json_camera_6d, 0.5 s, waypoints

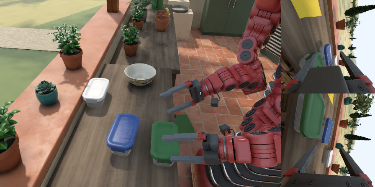R 101 38 777, -92 39 9, -36 -71 -60, 80. L 90 165 606, -90 12 42, -33 -81 -49, 80. Camera 632, 3 -80 -60
{"right": {"position": [0.101, 0.038, 0.777], "rotation": [0.170, 0.587, -0.791, -0.362, -0.710, -0.604], "gripper": 0.080}, "left": {"position": [0.090, 0.165, 0.606], "rotation": [-0.282, 0.581, -0.763, -0.333, -0.806, -0.490], "gripper": 0.080}}

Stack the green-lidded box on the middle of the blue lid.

{"right": {"position": [0.111, 0.040, 0.774], "rotation": [0.176, 0.588, -0.790, -0.338, -0.717, -0.609], "gripper": 0.080}, "left": {"position": [0.090, 0.170, 0.600], "rotation": [-0.266, 0.584, -0.767, -0.334, -0.802, -0.495], "gripper": 0.080}}
